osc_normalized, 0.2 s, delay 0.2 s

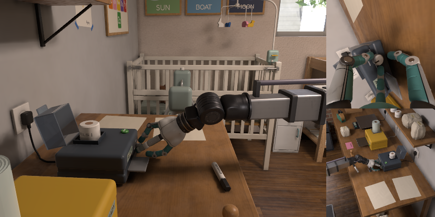R 849 56 44, 80 -15 -58, -30 75 -60, 38, tips 0 -27 146, 23 13 147, -24 14 147. Camera 722 811 408, 8 -95 -30, -100 -8 -1

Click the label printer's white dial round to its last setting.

[0.002, 0.002, -0.001, -0.185, 0.082, -0.031, 0.47, 0.000, 0.000, 0.000, 0.000, 0.000, 0.000, 0.000, 0.000, 0.000]
